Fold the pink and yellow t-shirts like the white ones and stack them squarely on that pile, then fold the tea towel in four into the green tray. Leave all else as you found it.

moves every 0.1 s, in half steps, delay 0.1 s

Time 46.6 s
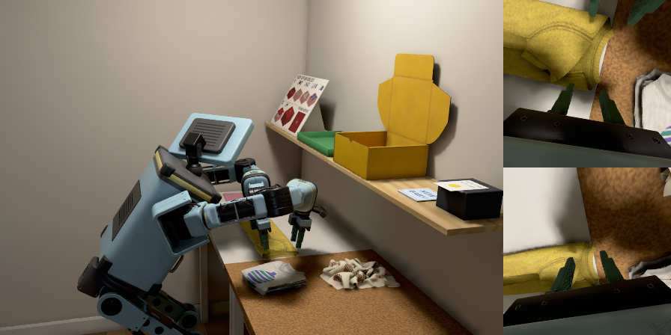C515 R547695698486599505526509404047e523627625 L517695692514598513525509403047e495637761

hold
hold
hold
R500506500 L500506500
R500514500 L500514500
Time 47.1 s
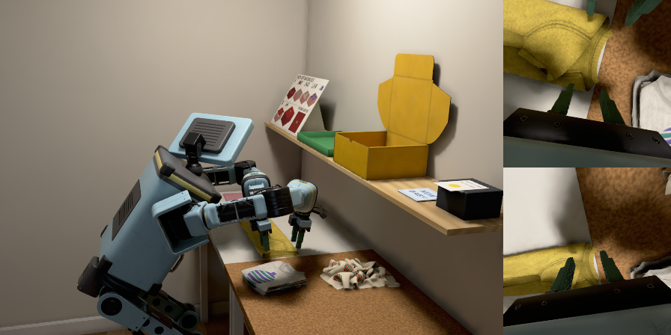C515 R547696698486599506525509403047e523627626 L517696691515598513526509404047e496639760

R498520500 L500520500
R498522500 L502522498
R500524502 L502524498
R500526502 L500524500
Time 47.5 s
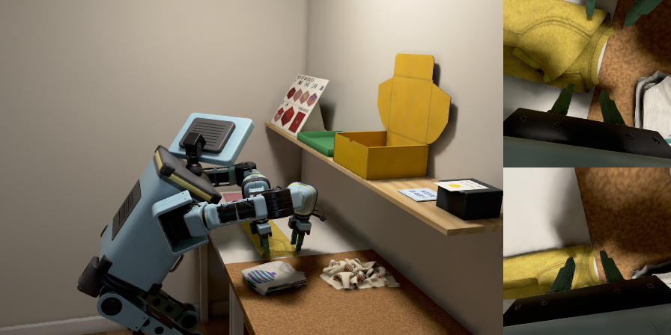C515 R547699698486599506525509403047e524629626 L517700691515598513526509404047e496642760

R500524500 L500524500
R498522500 L502522500
R500520502 L502520498
R500516502 L500516498
